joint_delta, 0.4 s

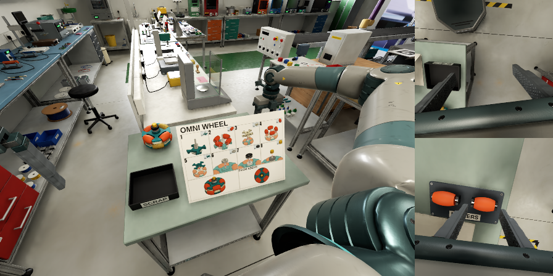R joints 108 73 -121 84 -83 78 21, 551 -621 92, -1 1 -100, -21 -98 0, 72. L joints 109 46 -82 126 -67 99 -97, 450 200 306, 0 0 -100, 0 100 0, 128. Torso joints 757. Base. Head -31 42. Camera 127 -44 608, 63 -38 -68, -51 -86 0

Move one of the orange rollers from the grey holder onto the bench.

R482500499499496477501500
